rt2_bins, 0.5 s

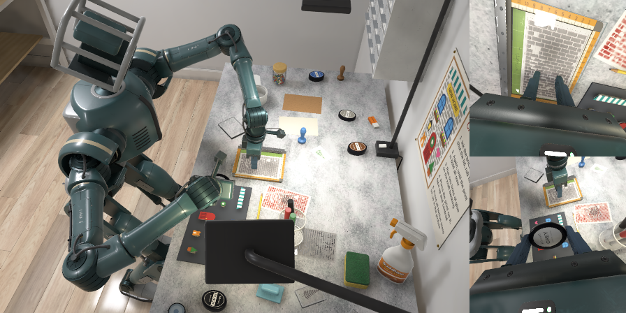R 395 -179 211, -1 71 -70, 100 1 -1, 69. L 460 86 27, 0 0 -100, 1 -100 0, 31. Base. Camera 590 -864 1086, -14 67 -73, 98 19 -2

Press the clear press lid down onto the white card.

0 128 128 128 128 128 128 111 147 128 140 127 128 128 59 128 128 128
